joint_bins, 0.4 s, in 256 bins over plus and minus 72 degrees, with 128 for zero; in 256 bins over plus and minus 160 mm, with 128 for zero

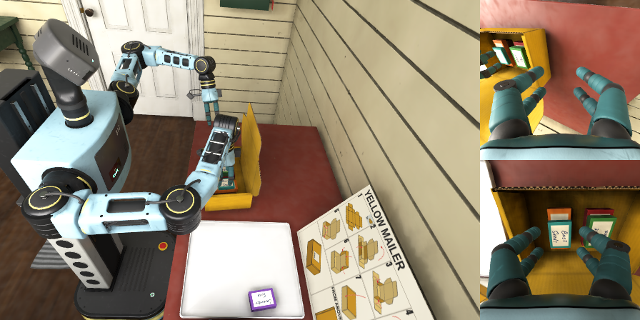R joints 88 2 -83 80 87 -96 -21, 439 76 877, 0 0 -100, -15 99 0, 55, tips 18 -36 131, 19 36 131, -19 36 131, -19 -36 131. L joints 61 102 -54 121 116 -75 -64, 385 344 920, 19 -38 -91, -8 91 -40, 46, tips 18 31 131, 19 -31 131, -19 -31 131, -19 31 131. Torso joints 581. Base. Camera 442 -581 1594, 5 72 -69, 100 0 8

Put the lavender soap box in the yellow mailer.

127 163 132 156 131 124 112 188 128 120 128 128 136 128 128 136 128 128 120 128 128 128 128 128 128 128 128 105 128 128 128 128 128 128 128 128 128 128 128 128 129 128 128 128
